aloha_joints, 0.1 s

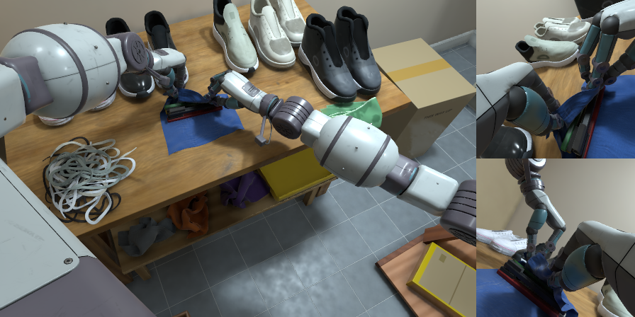R joints 33 19 -31 89 14 -6 16, 791 -7 831, 65 41 -64, 61 24 76, 0, tips 21 47 155, 30 62 155, 6 59 154. L joints 99 30 -113 70 109 -21 -25, 853 76 837, 7 -6 -100, -62 78 -9, 0, tips 21 -48 154, 29 -64 155, 6 -60 154. Torso joints 519. Base. Camera 169 220 1495, 50 -25 -83, -43 -90 1
[1.723, 0.523, -1.968, 1.225, 1.907, -0.374, -0.428, 0.00, 0.021, -0.048, 0.154, 0.029, -0.064, 0.155, 0.006, -0.060, 0.154, 0.573, 0.326, -0.549, 1.547, 0.238, -0.105, 0.273, 0.00, 0.021, 0.047, 0.155, 0.030, 0.062, 0.155, 0.006, 0.059, 0.154, 0.519, 0.000, 0.000, 0.000]

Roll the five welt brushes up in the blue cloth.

[1.777, 0.537, -2.087, 1.294, 1.850, -0.217, -0.246, 0.00, 0.023, -0.064, 0.148, 0.029, -0.052, 0.150, 0.006, -0.056, 0.152, 0.571, 0.325, -0.549, 1.544, 0.238, -0.103, 0.273, 0.00, 0.023, 0.069, 0.148, 0.029, 0.053, 0.151, 0.006, 0.055, 0.153, 0.520, 0.000, 0.000, 0.000]
